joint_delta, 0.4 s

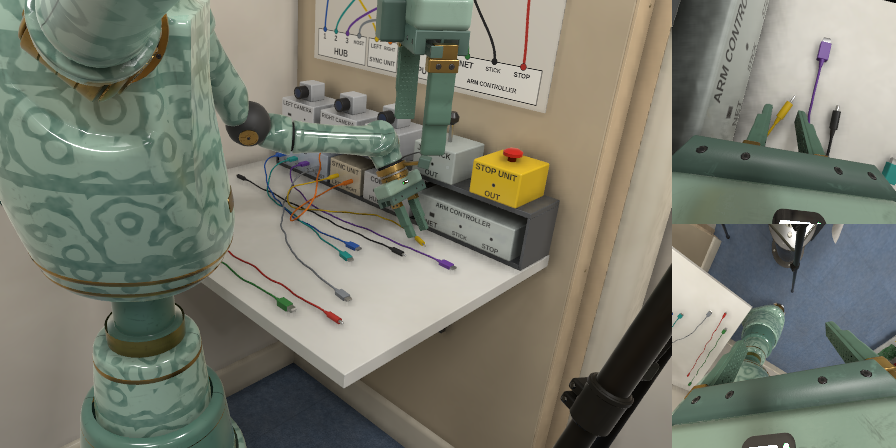R joints 141 64 -118 122 153 -115 92, 349 -298 451, 0 0 -100, 0 -100 0, 110. L joints 23 23 -6 67 69 -76 -42, 529 327 33, 39 -34 -86, -77 -63 -11, 33. Torso joints 439. Base. Camera 205 -860 611, 11 90 -43, 99 -10 4

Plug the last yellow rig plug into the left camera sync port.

L514496497472498502496500 B500500500
